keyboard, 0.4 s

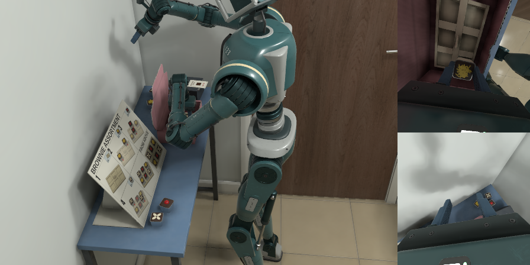R -308 862 1748, -56 76 32, 48 -1 88, 58. L -141 1194 1597, 0 100 8, 99 1 -16, 42. Base. Camera 1273, -4 62 78, 100 6 0

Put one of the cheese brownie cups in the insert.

L> d1 f14 s7 x3
